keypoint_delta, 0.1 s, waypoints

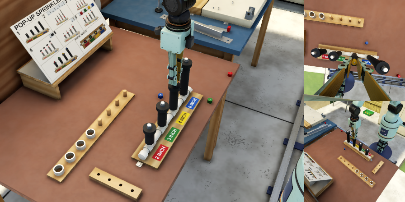R 94 887 1063, 0 100 0, 47 0 88, 21. Camera 1109, 0 69 72, 100 0 0

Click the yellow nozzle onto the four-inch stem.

R502502498505500508495500492
